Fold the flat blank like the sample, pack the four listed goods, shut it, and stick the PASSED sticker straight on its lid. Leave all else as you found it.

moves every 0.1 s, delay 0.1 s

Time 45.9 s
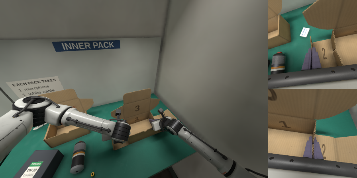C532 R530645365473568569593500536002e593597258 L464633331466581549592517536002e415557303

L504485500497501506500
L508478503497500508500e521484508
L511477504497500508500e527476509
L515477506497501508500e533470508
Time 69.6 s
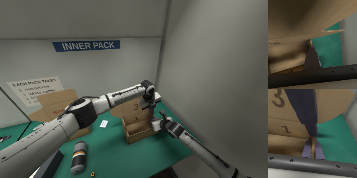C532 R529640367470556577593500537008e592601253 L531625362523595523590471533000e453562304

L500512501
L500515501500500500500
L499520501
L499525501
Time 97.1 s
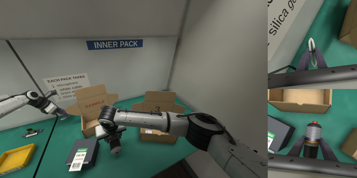C532 R470631319491597523592499539057e552562289 L373636368525590535582499443022e374557271

R539494451500487496500e540493502 L508478439496522500500
R540496451499487496500 L518479441496521499500
R542499454499486497500 L528480448496519497500
R544499456500485497500 L538479454496517496500
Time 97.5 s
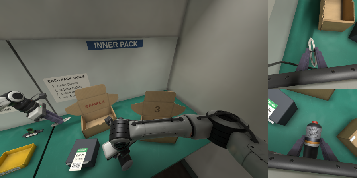C532 R487629298491597522582495557057e571561289 L378627343533592522561497421022e365549254

R545500457501485498500 L547479461497515496500
R543501461501486499500 L552480468497513496500
R527501475500491499500 L556481475497511496500
R509500491 L558482481498508496500
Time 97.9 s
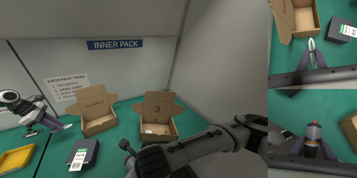C532 R505629281487597522568492573057e587560284 L399618328541591510542491410022e362545247

L560484486498507496500
L561484489498506495500
L562484492499504496500e504504518
L562484495499503496500e508504525
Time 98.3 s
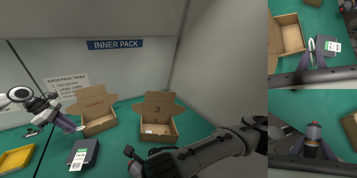C532 R506629280488597521567492574057e587560284 L422611322546589504534487407022e363546250

L562486497499503496500
L562488499499503496500
L562487500499503496500
L562488501499503497500
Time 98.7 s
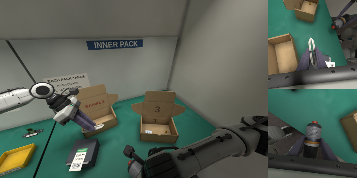C532 R506630280488597521567492574057e587560284 L450605321551586500529484406022e368549263

L562489502500502497500e527505540
L562490504500502497500e531502540
L562491505500503497500
L562493505500503497500
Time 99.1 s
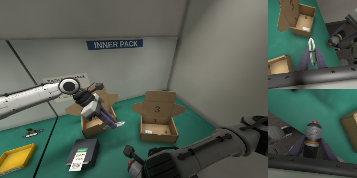C532 R506630280488597521567492574057e587560284 L478600322554584497524482405022e380552281

L562496507501503498500
L562498508502504498500
L562502509503505499500e552500528
L561507511504506500500e556500524
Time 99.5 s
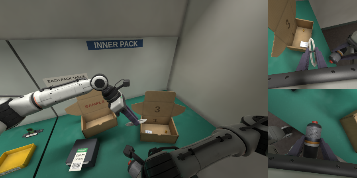C532 R506630280488597521567492574057e587560284 L506598325556583494518481403022e401554297

L558516513506508501500e559503519
L554525516507510503500e560504513
L547534520509511506500
L539543520510511508500
